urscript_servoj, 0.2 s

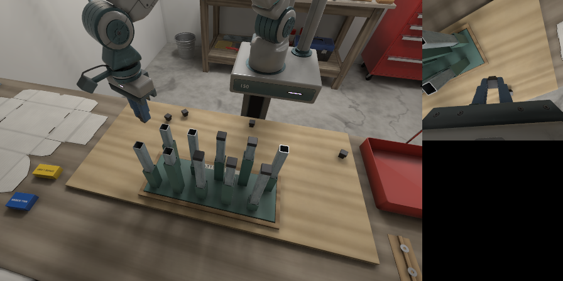R joints 33 35 0 86 0 59 -13, 534 -310 186, 0 0 -100, -34 -94 0, 20. Torso joints 571. Base. Camera 873 -30 559, -61 -16 -77, -24 97 -1
servoj([0.5737, 0.6121, -0.0063, 1.5097, -0.0012, 1.0227, -0.2279])
rq_move(209)
set_torso([0.571])
set_base([0.000, 0.000, 0.0000])

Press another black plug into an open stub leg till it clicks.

servoj([0.5234, 0.6391, 0.0303, 1.3224, -0.0246, 1.1828, -0.2780])
rq_move(255)
set_base([0.000, 0.000, 0.0002])
